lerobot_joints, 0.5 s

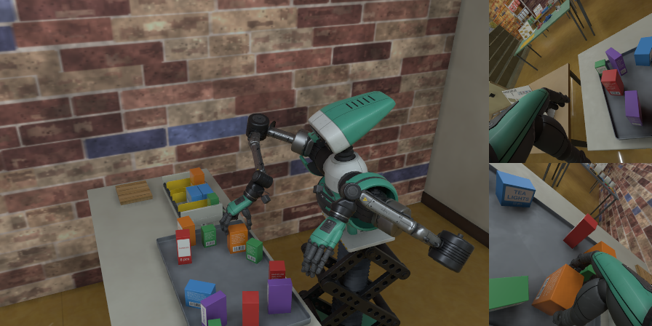R joints 116 38 -110 126 58 -73 92, 453 -44 918, 0 0 -100, 100 6 -1, 75, tips 15 2 125, 23 92 126, 7 91 125, -10 40 66, -22 40 59. L joints 108 117 -60 144 87 -95 53, 299 402 1086, -1 1 -100, -87 -50 0, 96, tips 15 12 123, 21 -106 124, 4 -106 125, -13 -107 122, -28 -104 102. Torso joints 216. Base. Camera 723 1373 1914, -19 -88 -44, -98 21 0
{"right_j1.pos": 116.4, "right_j2.pos": 37.9, "right_j3.pos": -110.0, "right_j4.pos": 126.3, "right_j5.pos": 57.7, "right_j6.pos": -73.0, "right_j7.pos": 92.5, "right_grip.pos": 78, "right_thumb_x.pos": 14.8, "right_thumb_y.pos": 1.6, "right_thumb_z.pos": 124.5, "right_index_x.pos": 23.4, "right_index_y.pos": 92.0, "right_index_z.pos": 125.6, "right_middle_x.pos": 6.5, "right_middle_y.pos": 91.3, "right_middle_z.pos": 125.5, "right_ring_x.pos": -9.9, "right_ring_y.pos": 40.5, "right_ring_z.pos": 65.7, "right_little_x.pos": -21.5, "right_little_y.pos": 39.5, "right_little_z.pos": 59.1, "left_j1.pos": 108.5, "left_j2.pos": 117.4, "left_j3.pos": -60.3, "left_j4.pos": 143.7, "left_j5.pos": 87.3, "left_j6.pos": -95.4, "left_j7.pos": 52.8, "left_grip.pos": 100, "left_thumb_x.pos": 15.0, "left_thumb_y.pos": 12.0, "left_thumb_z.pos": 123.1, "left_index_x.pos": 21.1, "left_index_y.pos": -105.7, "left_index_z.pos": 124.2, "left_middle_x.pos": 4.0, "left_middle_y.pos": -106.2, "left_middle_z.pos": 125.3, "left_ring_x.pos": -12.5, "left_ring_y.pos": -106.9, "left_ring_z.pos": 121.5, "left_little_x.pos": -28.1, "left_little_y.pos": -104.4, "left_little_z.pos": 102.2, "t1.pos": 216.4, "forward.pos": 0.0, "left.pos": 0.0, "turn_left.pos": 0.0}

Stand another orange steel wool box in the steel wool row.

{"right_j1.pos": 116.5, "right_j2.pos": 38.0, "right_j3.pos": -110.0, "right_j4.pos": 126.3, "right_j5.pos": 57.7, "right_j6.pos": -73.0, "right_j7.pos": 92.5, "right_grip.pos": 54, "right_thumb_x.pos": 15.9, "right_thumb_y.pos": 21.1, "right_thumb_z.pos": 124.4, "right_index_x.pos": 23.5, "right_index_y.pos": 81.2, "right_index_z.pos": 125.5, "right_middle_x.pos": 6.5, "right_middle_y.pos": 79.6, "right_middle_z.pos": 124.1, "right_ring_x.pos": -9.9, "right_ring_y.pos": 40.5, "right_ring_z.pos": 62.7, "right_little_x.pos": -20.5, "right_little_y.pos": 39.5, "right_little_z.pos": 56.1, "left_j1.pos": 108.5, "left_j2.pos": 117.4, "left_j3.pos": -60.3, "left_j4.pos": 143.7, "left_j5.pos": 87.3, "left_j6.pos": -95.4, "left_j7.pos": 52.8, "left_grip.pos": 100, "left_thumb_x.pos": 15.0, "left_thumb_y.pos": 12.0, "left_thumb_z.pos": 123.1, "left_index_x.pos": 21.1, "left_index_y.pos": -105.7, "left_index_z.pos": 124.2, "left_middle_x.pos": 4.0, "left_middle_y.pos": -106.2, "left_middle_z.pos": 125.3, "left_ring_x.pos": -12.5, "left_ring_y.pos": -106.9, "left_ring_z.pos": 121.5, "left_little_x.pos": -28.1, "left_little_y.pos": -104.4, "left_little_z.pos": 102.2, "t1.pos": 216.4, "forward.pos": 0.2, "left.pos": -0.1, "turn_left.pos": 0.0}
